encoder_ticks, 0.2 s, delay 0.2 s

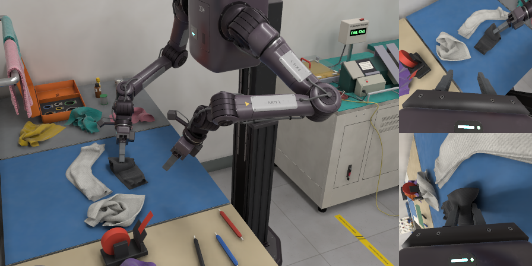R joints -1 28 -25 87 -45 -17 87, 427 -73 807, 30 64 -71, -10 -72 -69, 30. L joints -40 46 24 132 -63 -20 47, 342 249 977, 41 -40 -82, -71 -71 0, 59. Torso joints 852. Base. Camera 734 1333 1744, -36 -79 -50, -91 41 -1
2042,2362,1759,3034,1536,1852,3034,30,1596,2566,2320,3546,1328,1820,2586,59,852,0,0,2048

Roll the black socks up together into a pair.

2047,2356,1756,3021,1537,1861,3028,22,1597,2567,2320,3545,1328,1821,2587,59,852,0,0,2048
